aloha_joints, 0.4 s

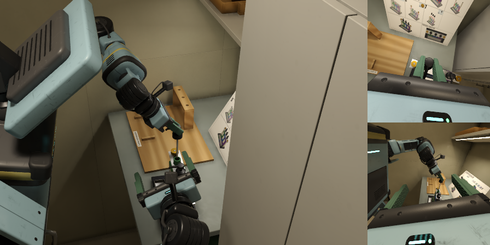R joints 50 36 -16 121 -62 66 -55, 370 -91 410, -8 99 -7, 94 10 34, 110. L joints 120 52 -106 134 -126 83 96, 459 224 272, 65 10 -75, 16 -99 0, 20. Torso joints 494. Base. Camera 282 -795 1081, 15 78 -60, 98 -17 2
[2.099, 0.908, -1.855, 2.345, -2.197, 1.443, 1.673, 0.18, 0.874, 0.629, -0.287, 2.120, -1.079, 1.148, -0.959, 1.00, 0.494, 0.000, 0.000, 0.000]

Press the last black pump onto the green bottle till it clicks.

[2.064, 0.906, -1.872, 2.346, -2.244, 1.435, 1.690, 0.00, 0.874, 0.629, -0.287, 2.119, -1.079, 1.148, -0.959, 1.00, 0.494, 0.000, 0.000, 0.000]
